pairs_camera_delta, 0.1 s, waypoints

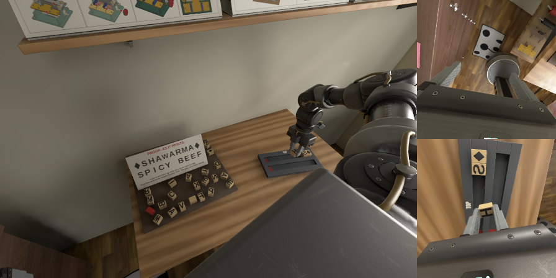R 413 58 849, 4 76 65, 44 57 -69, 29. L -483 361 402, 0 68 73, 82 -42 39, 110. Base. Head -35 47. Camera 744, 0 -68 -73

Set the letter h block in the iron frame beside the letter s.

R: position x=+47 y=-10 z=+21 rotation rx=-0.4 ry=+11.2 rz=+10.8 grip=-10 | L: position x=+0 y=+0 z=+1 | base forward=+0 left=+0 turn_left=+0.0 | head pan=+0.3 tilt=+0.0
